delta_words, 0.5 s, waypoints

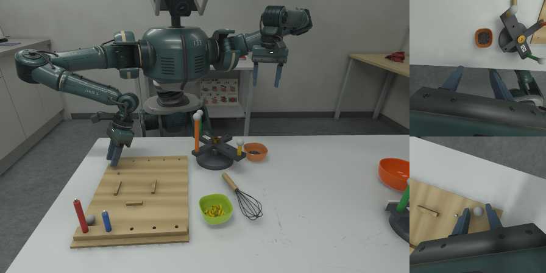R -314 480 709, -33 91 -24, -58 0 82, 36. L 216 244 849, 0 100 0, -99 0 13, 64. Base. Camera 1265, 1 48 88, 100 -1 0

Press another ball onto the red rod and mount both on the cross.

R down 11 tipaway 0 close 25 L right 0 B500500500
